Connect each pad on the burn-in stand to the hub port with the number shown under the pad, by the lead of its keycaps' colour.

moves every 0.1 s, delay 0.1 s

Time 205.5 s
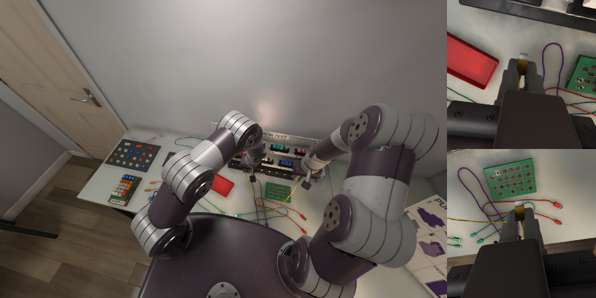C553 R584667334502600507597500477011e571549297 L532694356495599515597508477013e510575322

L501542509
L502533511
L502522511
L501512509
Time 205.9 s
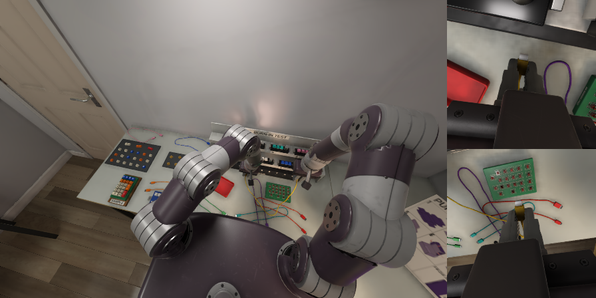C553 R584667334502600507597500477011e571549297 L533711360495599515597509476013e513592327

L500504505
hold
hold
hold
hold
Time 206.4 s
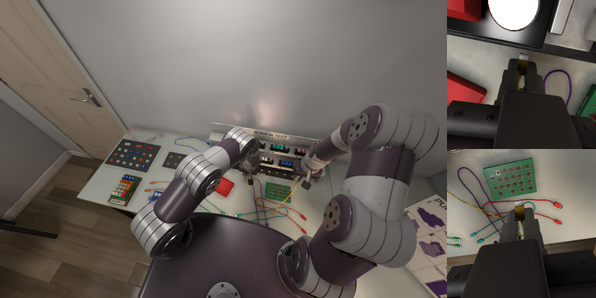C553 R584667334502600507597500477011e571549297 L534713363496599516597508476013e513596328

L500499502
L502498505
L501498505
L500499504500500500500
L500499503
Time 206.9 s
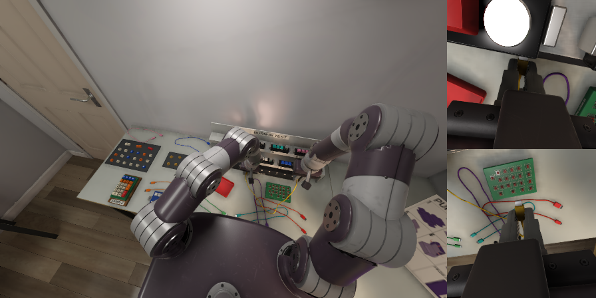C553 R584667334502600507597500477011e571549297 L535713364495599516597508476013e512597329

L500499504
L501499506
L501499508501500500500
L502499510
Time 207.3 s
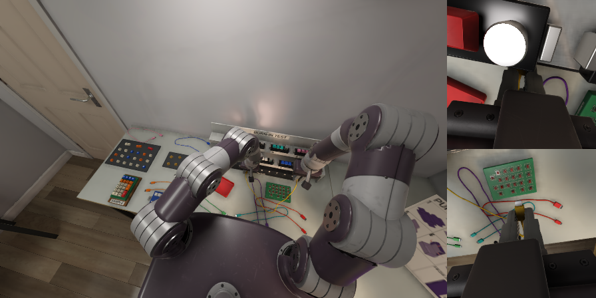C553 R584667334502600507597500477011e571549297 L535713366495599515597509476013e512598330

L503499514503500499500
L504499518504500499500
L505499521505500499500
L505499522
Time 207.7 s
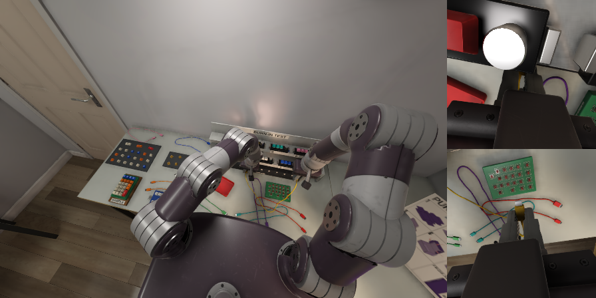C553 R584666335502600507597500477011e571549300 L535713368495599514597509476013e512599333

L504499521
L503499515504500499500
L502499509503500499500
L501499505
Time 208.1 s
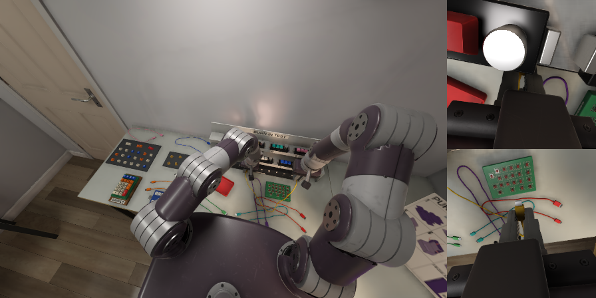C553 R584666335502600507597500477011e571549300 L535713369495599514597509476013e512599333

L500499503502500500500
L500499503
L500499503
hold
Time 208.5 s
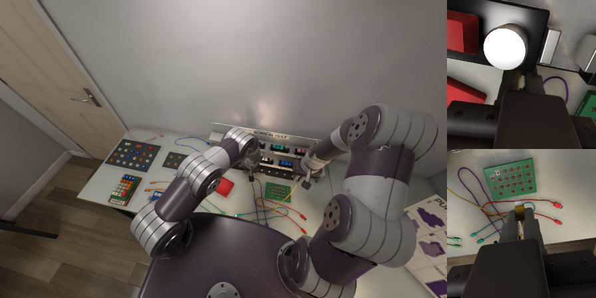C553 R584667334502600507597500477011e571549298 L535713366495599514597508476013e512598330

hold
L501499505
L501499507502500500500
L502499511503500499500
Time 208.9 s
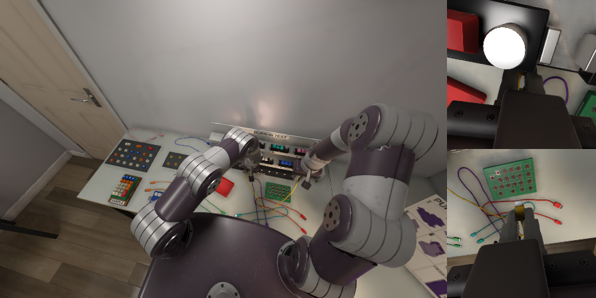C553 R584667334502600507597500477011e571549298 L535713366495599515597509476013e512598330

L503499514
L504499518504500499500
L505499521
L505499522505500499500
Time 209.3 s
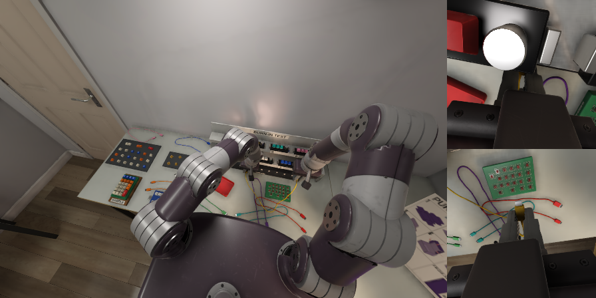C553 R584666335502600507597500477011e571549300 L535713368495599514597509476013e512599333

hold
hold
hold
hold
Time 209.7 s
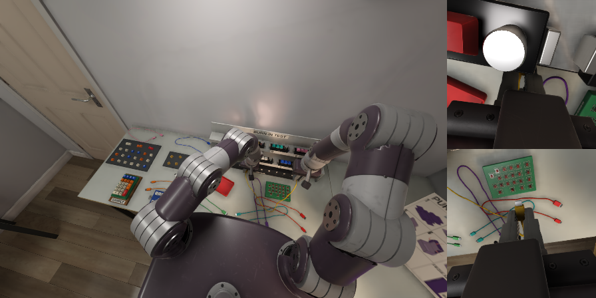C553 R584666335502600507597500477011e571549301 L535713369495599514597509476013e512599334

L505499521
L503499515505500499500
L502499509503500499500
L501499505
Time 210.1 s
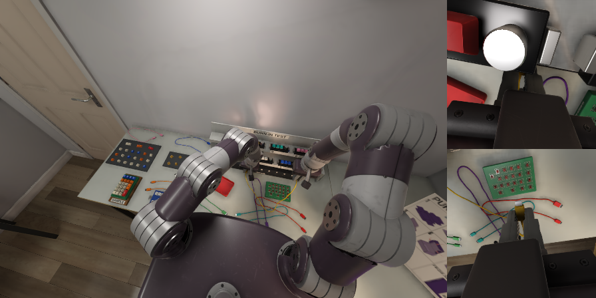C553 R584667335502600507597500477011e571549300 L535713368495599514597508476013e512599333

L501499503
L500499503502500500500
hold
hold
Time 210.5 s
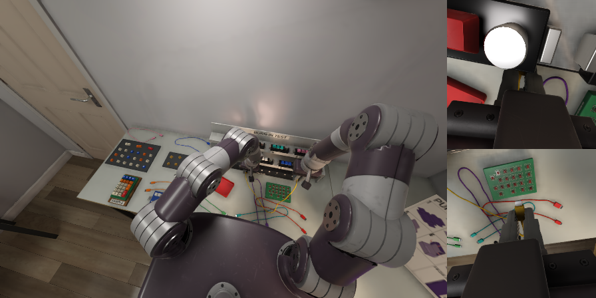C553 R584667334502600507597500477011e571549298 L535713366495599515597508476013e512598330

L501499505
L502499508
L502499512503501500500
L503499516504501499500
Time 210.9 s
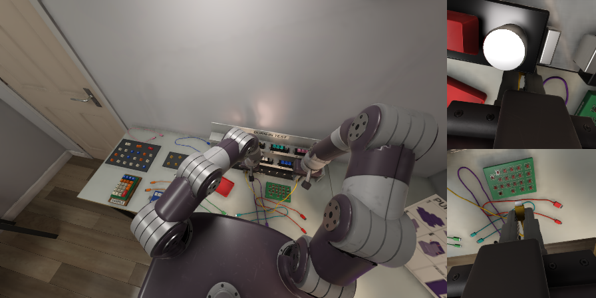C553 R584667334502600507597500477011e571549299 L535713367495599514597509476013e512598331

L504499521
L505499524505500498500
L506499525506500497500
L506499525505500495500
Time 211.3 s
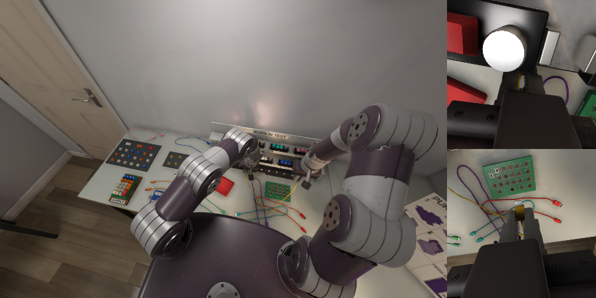C553 R584666335502600507597500477011e571549301 L535713369495599514597508476013e512599334

L506499525505500494500
L506500525505499494500
L500502504500499502500
L500501503499501500500
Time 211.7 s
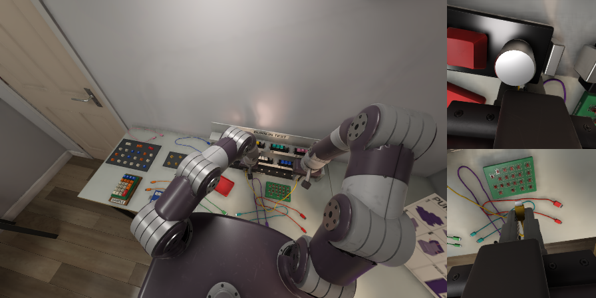C553 R584667335502600507597500477011e571549300 L536713370499599513597504476013e511599334

hold
hold
hold
L500502502504500502500
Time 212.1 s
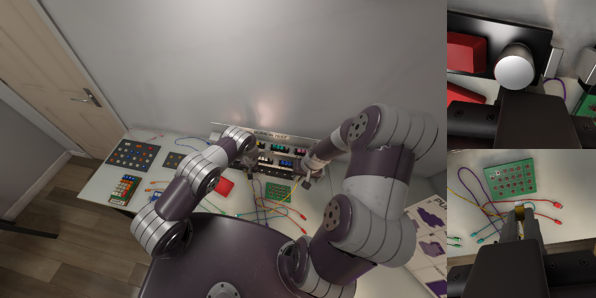C553 R584667334502600507597500477011e571549298 L536713368499599512597503475013e511598332

L500502501506499504500
L500502501504500503500
hold
hold
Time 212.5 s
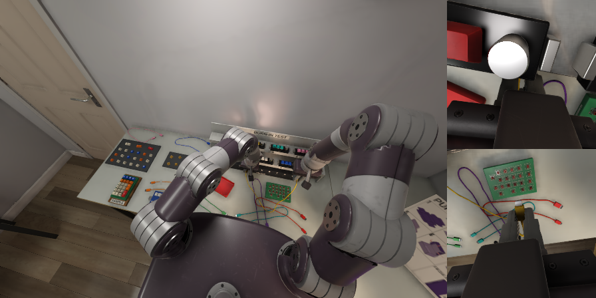C553 R584667334502600507597500477011e571549298 L536713368497599516597507476013e512598331

hold
L500501502501500501500
L500502503501500500510
hold
L499500503
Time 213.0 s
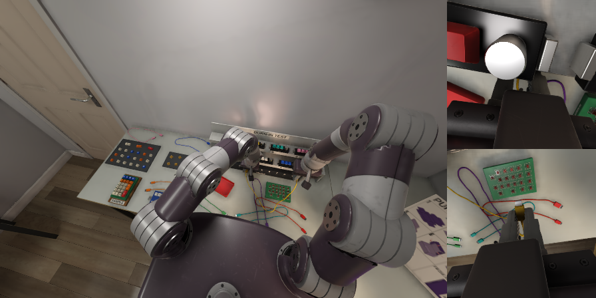C553 R584667334502600507597500477011e571549298 L536713368497599516597506477023e512598331

L498494500
L498484496
L498468491
R497498499 L497457485501500500500
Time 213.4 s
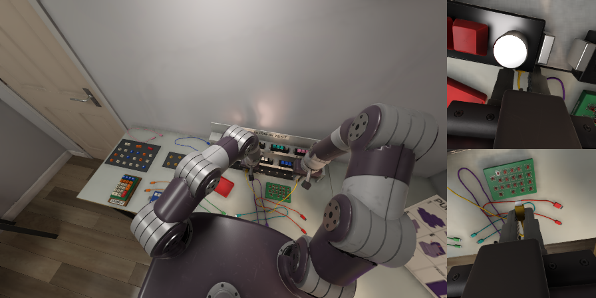C553 R584667334502600507597500477011e571549297 L535709366497599517597507477023e512595329

R490498504 L497449484
R480498513 L496445485
R470498522 L494446486
R463499528 L491449488
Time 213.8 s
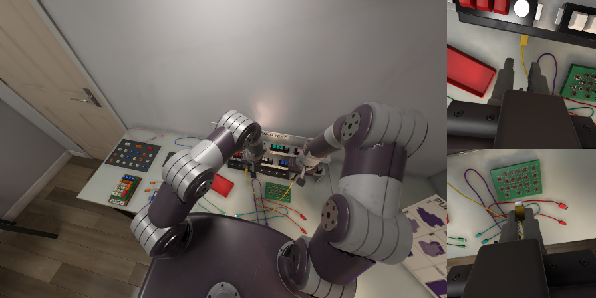C553 R579666338502600507597500476011e568549299 L534687361498598518597507477023e509576324

R459498531 L481458490498500500500
R458498531 L468469493
R458498531501500501500 L455481496497500499500
R458498531 L446489499496500499500
